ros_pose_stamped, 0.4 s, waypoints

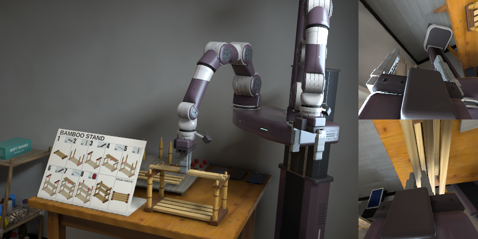R 444 -10 188, 0 0 -100, -74 -68 0, 17. L 194 355 332, 1 1 -100, 1 -100 -1, 94. Base. Camera 1201 1410 695, -44 -87 -19, -89 44 5
right_pose: {position: {x: 0.4441, y: -0.0098, z: 0.1880}, orientation: {x: 0.915, y: -0.403, z: -0.002, w: 0.000}}
right_gripper: {position: 0.0169}
left_pose: {position: {x: 0.1938, y: 0.3546, z: 0.3318}, orientation: {x: -1.000, y: -0.004, z: -0.003, w: 0.003}}
left_gripper: {position: 0.0940}
base: {forward: 0.0000, left: 0.0000, turn_left: 0.000}

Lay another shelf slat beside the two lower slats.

right_pose: {position: {x: 0.4432, y: -0.0115, z: 0.1819}, orientation: {x: 0.915, y: -0.403, z: 0.005, w: 0.002}}
right_gripper: {position: 0.0000}
left_pose: {position: {x: 0.1939, y: 0.3547, z: 0.3318}, orientation: {x: -1.000, y: -0.004, z: -0.003, w: 0.003}}
base: {forward: -0.0001, left: 0.0000, turn_left: 0.000}
